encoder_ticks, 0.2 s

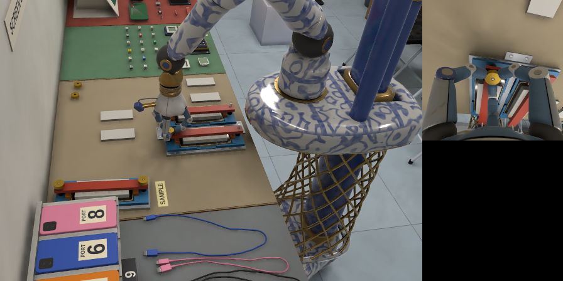R joints -31 40 -30 118 39 32 83, 460 44 46, 0 0 -100, -35 -94 0, 20, tips 0 -19 132, 16 9 132, -14 8 132. Torso joints 580. Base. Camera 584 1027 892, -19 -73 -66, -98 19 7
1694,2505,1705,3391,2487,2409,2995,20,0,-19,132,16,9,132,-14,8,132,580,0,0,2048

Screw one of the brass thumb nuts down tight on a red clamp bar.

1634,2530,1631,3389,2568,2441,3256,5,0,-12,128,6,4,125,-5,3,125,580,0,0,2048
